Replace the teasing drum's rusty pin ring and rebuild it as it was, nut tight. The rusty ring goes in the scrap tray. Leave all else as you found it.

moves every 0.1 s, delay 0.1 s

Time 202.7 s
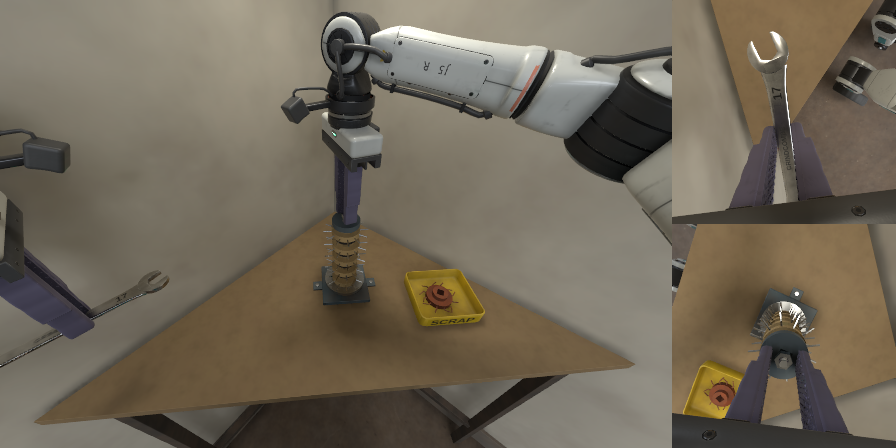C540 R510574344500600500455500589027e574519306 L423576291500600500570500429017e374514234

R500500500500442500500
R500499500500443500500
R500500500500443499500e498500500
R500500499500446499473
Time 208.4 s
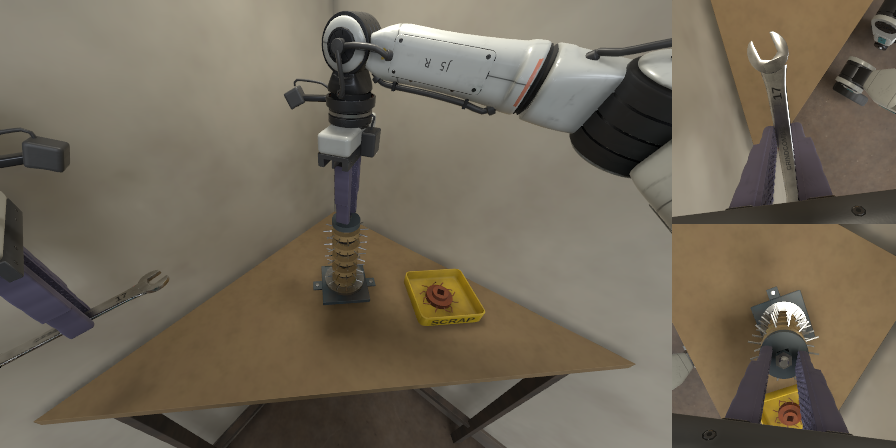C540 R510574344500600500530500595027e574517305 L423575291500600500570500429017e374514234

R500500500500442500500
R500500500500443500500
R500500500500443500500
R500500500500443500500
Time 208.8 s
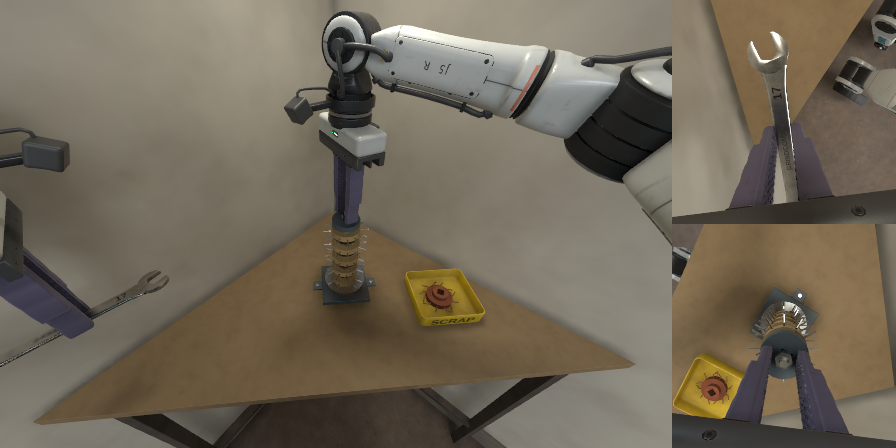C540 R510574344500600500446500584027e574519306 L423575291500600500570500429017e374514234

R500500500500442500500
R500500500500442500500
R500500500500443499500
R500500500500447499473
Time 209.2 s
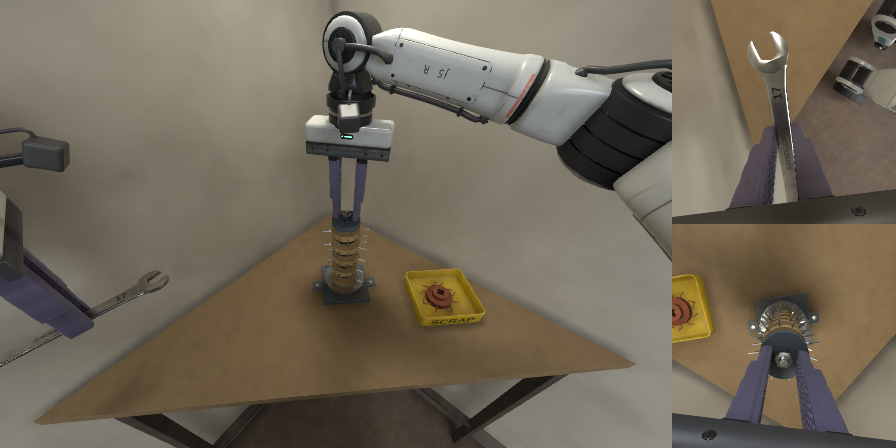C540 R510574344500600500401500513027e574521306 L423575291500600500570500429017e374514234

R500500500500467500500
R500500500500488500500
hold
hold
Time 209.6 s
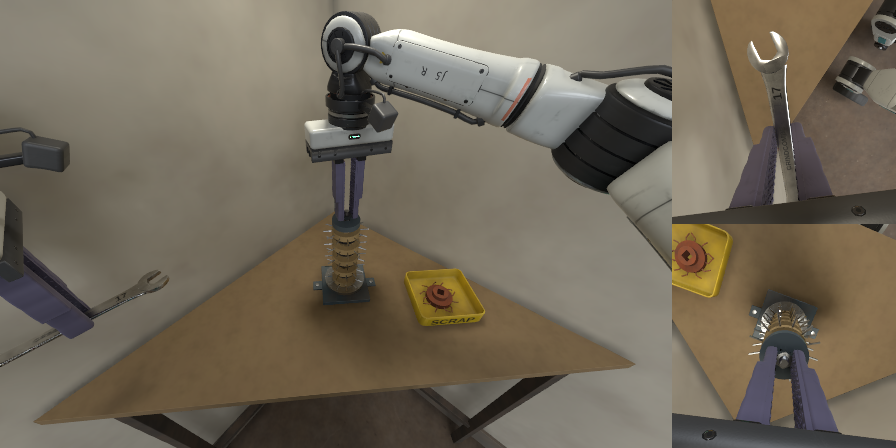C540 R510574344500600500404500472016e573522307 L423575291500600500570500429017e374514234

hold
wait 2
R500500500500524500500e500495499
R500500500500549500500
R499500500500557500500
